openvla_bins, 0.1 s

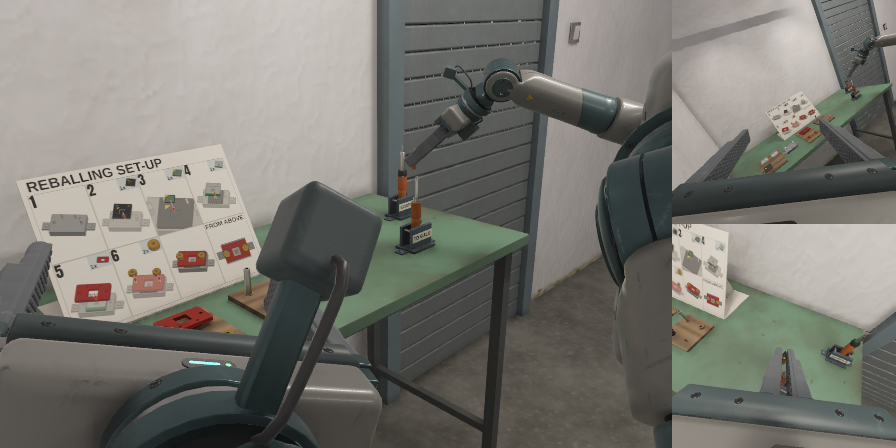R 174 -146 1308, -61 55 57, 49 -30 82, 9. L -100 36 342, -33 -24 91, 91 17 37, 128. Base. Camera 1316, -2 -94 -33

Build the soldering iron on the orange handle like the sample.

129 129 129 128 128 128 0 128 128 128 128 128 128 255 128 128 128
